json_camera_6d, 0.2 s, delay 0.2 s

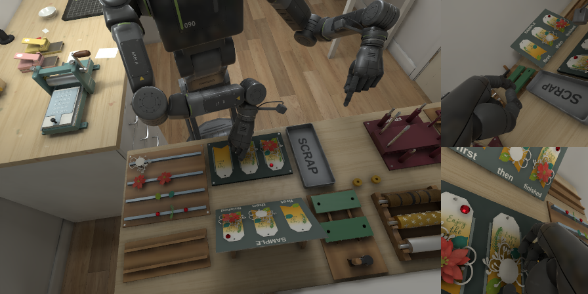R 85 10 840, 3 45 89, -30 85 -42, 31, tips 15 16 107, 16 79 108, 6 44 74, -10 40 65, -21 39 59. L 411 -170 734, 0 71 70, 32 -67 67, 0, tips 33 -78 94, 29 -110 122, 6 -40 64, -10 -38 59, -22 -38 55. Base. Camera 747, -9 -50 -86
{"right": {"position": [0.085, 0.010, 0.840], "rotation": [0.952, 0.260, -0.159, -0.304, 0.855, -0.421], "gripper": 0.031, "thumb": [0.015, 0.016, 0.107], "index": [0.016, 0.079, 0.108], "middle": [0.006, 0.044, 0.074], "ring": [-0.010, 0.040, 0.065], "little": [-0.021, 0.039, 0.059]}, "left": {"position": [0.411, -0.170, 0.734], "rotation": [-0.948, -0.222, 0.228, 0.318, -0.667, 0.674], "gripper": 0.000, "thumb": [0.033, -0.078, 0.094], "index": [0.029, -0.110, 0.122], "middle": [0.006, -0.040, 0.064], "ring": [-0.010, -0.038, 0.059], "little": [-0.022, -0.038, 0.055]}, "base": [0.000, 0.000, 0.000]}

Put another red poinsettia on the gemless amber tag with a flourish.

{"right": {"position": [0.025, 0.015, 0.805], "rotation": [0.991, 0.102, -0.085, -0.130, 0.873, -0.470], "gripper": 0.031, "thumb": [0.015, 0.015, 0.107], "index": [0.016, 0.078, 0.107], "middle": [0.006, 0.044, 0.074], "ring": [-0.010, 0.041, 0.066], "little": [-0.021, 0.040, 0.059]}, "left": {"position": [0.411, -0.170, 0.734], "rotation": [-0.948, -0.222, 0.228, 0.318, -0.667, 0.673], "gripper": 0.000, "thumb": [0.033, -0.078, 0.094], "index": [0.029, -0.109, 0.121], "middle": [0.006, -0.040, 0.064], "ring": [-0.010, -0.038, 0.059], "little": [-0.022, -0.038, 0.055]}, "base": [0.000, 0.000, 0.000]}
